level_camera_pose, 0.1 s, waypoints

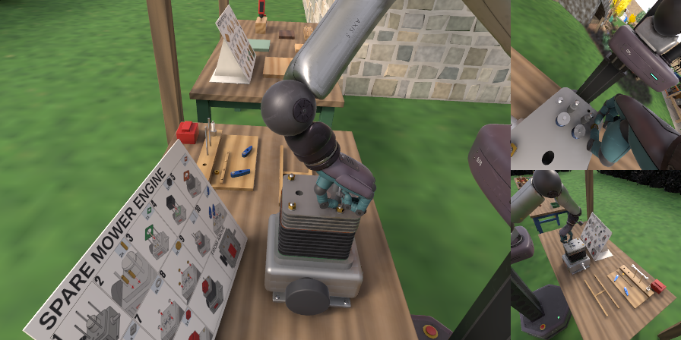R 164 412 448, 0 100 1, 100 0 2, 2, tips 18 34 106, 18 58 109, 6 43 71, -10 40 63, -21 39 57. Base. Camera 628, 1 59 81, 100 -3 0
R541603362500600501600500502002t500500500i500500500m500500500r500500500l500500500 B500500500

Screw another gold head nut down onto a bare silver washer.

R540603362501600500597500478001t501509495i502490494m500500498r500500498l501501498 B500499500
